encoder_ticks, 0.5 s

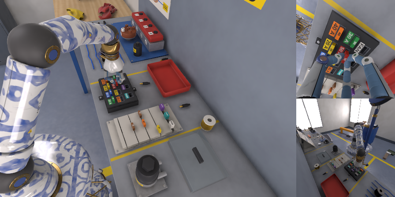R joints -47 33 14 88 -9 60 49, 343 427 69, 1 0 -100, 97 24 1, 3, tips 0 -10 145, 5 7 143, -4 8 143. Torso joints 477. Camera 384 -188 677, 13 62 -77, 99 -14 5
1510,2426,2203,3045,1942,2729,2609,3,0,-10,145,5,7,143,-4,8,143,477

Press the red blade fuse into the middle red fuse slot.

1509,2439,2200,3052,1939,2709,2611,55,0,30,109,-33,-19,90,34,-20,90,477
